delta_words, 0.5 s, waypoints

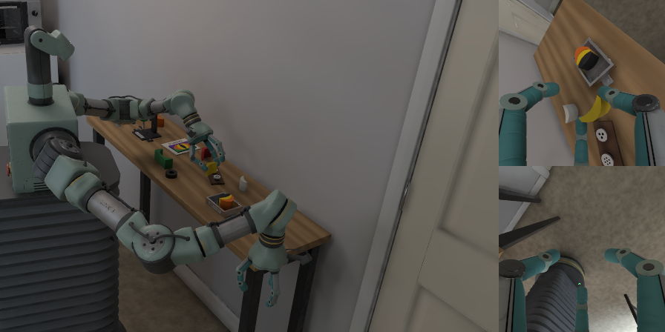R 130 878 1052, -2 100 3, -60 1 -80, 70, tips 0 -43 147, 38 22 147, -37 22 147. L -28 855 1662, 54 71 -46, -83 33 -46, 58, tips 0 34 147, 38 -21 147, -29 -18 146. Base. Camera 971, 5 46 89, 99 -11 0

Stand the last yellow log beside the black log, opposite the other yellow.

R right 0 open 1t500500500i499500500m500500500 L right 47 down 13 near 91 cw 11 tipleft 1 close 15t500495499i500499500m505506499 B500500500
